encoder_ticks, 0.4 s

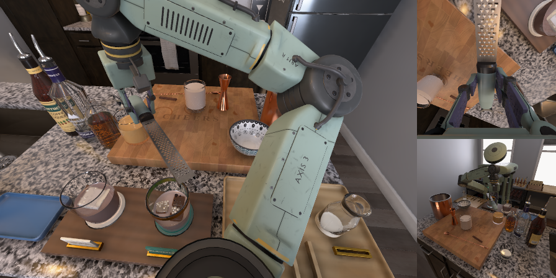R joints 33 114 -57 109 117 -103 48, 577 208 178, 14 11 -98, -63 77 -1, 35. Torso joints 611. Base. Head 5 45. Camera 237 7 429, 71 6 -71, 9 -100 0
2429,3350,1398,3291,3384,880,2590,35,611,0,0,2048,2105,2559

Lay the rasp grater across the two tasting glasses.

2323,3343,1438,3345,3435,898,2487,24,609,0,0,2048,2106,2559
